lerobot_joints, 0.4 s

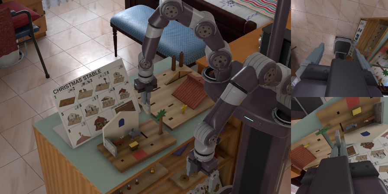R joints 41 28 18 120 -1 14 -114, 295 -396 221, -1 0 -100, 96 -28 0, 9. L joints -6 42 -1 95 0 44 6, 510 144 293, 0 0 -100, 0 -100 0, 94. Torso joints 829. Base. Camera 1380 829 1523, -52 -59 -62, -75 66 0
{"right_j1.pos": 41.2, "right_j2.pos": 27.5, "right_j3.pos": 18.3, "right_j4.pos": 119.8, "right_j5.pos": -1.4, "right_j6.pos": 14.3, "right_j7.pos": -113.7, "right_grip.pos": 9, "left_j1.pos": -5.6, "left_j2.pos": 42.1, "left_j3.pos": -1.1, "left_j4.pos": 94.8, "left_j5.pos": 0.0, "left_j6.pos": 44.2, "left_j7.pos": 5.6, "left_grip.pos": 100, "t1.pos": 829.1, "forward.pos": 0.0, "left.pos": 0.0, "turn_left.pos": 0.0}

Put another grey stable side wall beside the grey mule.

{"right_j1.pos": 36.7, "right_j2.pos": 43.0, "right_j3.pos": 18.0, "right_j4.pos": 114.8, "right_j5.pos": 4.6, "right_j6.pos": 4.0, "right_j7.pos": -126.8, "right_grip.pos": 0, "left_j1.pos": -5.6, "left_j2.pos": 41.0, "left_j3.pos": 0.8, "left_j4.pos": 93.9, "left_j5.pos": 0.0, "left_j6.pos": 44.2, "left_j7.pos": 5.6, "left_grip.pos": 100, "t1.pos": 829.0, "forward.pos": 0.0, "left.pos": 0.0, "turn_left.pos": 0.0}
